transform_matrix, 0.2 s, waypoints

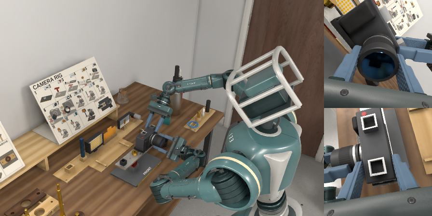R 564 -120 167, -1 68 -74, 100 1 0, 45. L 503 -90 132, 100 2 1, 1 -73 68, 53. Base. Camera -154 1004 1120, 43 -73 -53, -84 -54 5
right matrix: -0.014 1.000 -0.006 0.564 0.738 0.015 0.675 -0.120 0.675 0.005 -0.738 0.167; gripper: 0.045
left matrix: -0.018 0.009 1.000 0.503 0.679 -0.734 0.018 -0.090 0.734 0.680 0.007 0.132; gripper: 0.053
base: 0.000 0.000 0.000

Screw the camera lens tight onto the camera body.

right matrix: -0.014 1.000 -0.006 0.563 0.737 0.014 0.675 -0.120 0.675 0.006 -0.738 0.167; gripper: 0.028
left matrix: -0.018 0.010 1.000 0.506 0.679 -0.734 0.019 -0.090 0.734 0.679 0.007 0.132; gripper: 0.036
